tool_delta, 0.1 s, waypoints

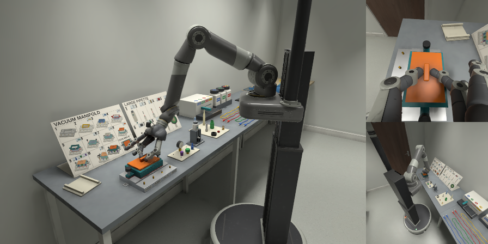R -202 569 1079, -46 70 -54, -77 -1 63, 15, tips 0 -21 175, 30 106 171, 0 18 178, -30 100 174. Base. Camera 1467, 0 34 94, 100 1 0

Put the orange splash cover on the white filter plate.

R501499500499499500509t500495500i500514490m500505500r500519487 B500500500
